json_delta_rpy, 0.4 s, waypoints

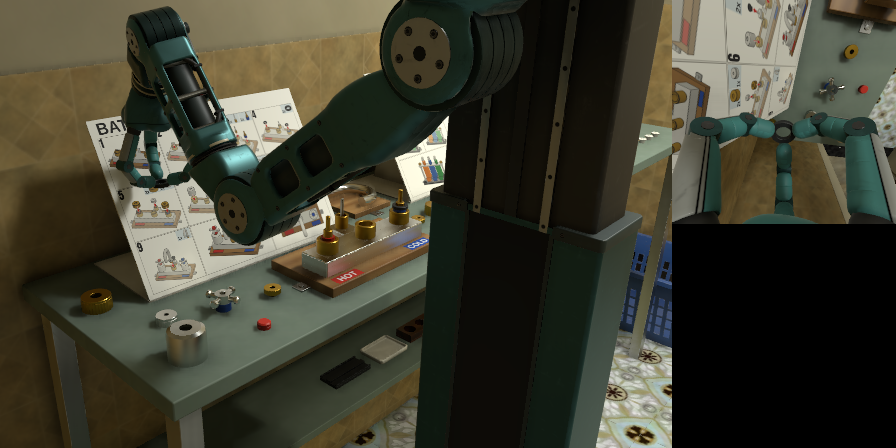R 94 -508 183, 0 -1 -100, 37 93 -1, 23, tips 0 -21 136, 17 10 136, -17 10 136. Base. Camera 620 369 526, -67 -64 -38, -69 72 1

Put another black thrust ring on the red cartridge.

{"arm": {"position": {"x": -125.2, "y": 87.1, "z": -35.0}, "rotation": {"roll": 0.7, "pitch": 0.1, "yaw": -15.7}, "grip": 0.06, "thumb": {"thumb_x": 0.0, "thumb_y": 1.8, "thumb_z": -1.5}, "index": {"index_x": -4.0, "index_y": -2.4, "index_z": -3.1}, "middle": {"middle_x": 4.0, "middle_y": -2.4, "middle_z": -3.1}}, "base": {"forward": -0.2, "left": 0.0, "turn_left": 0.0}}
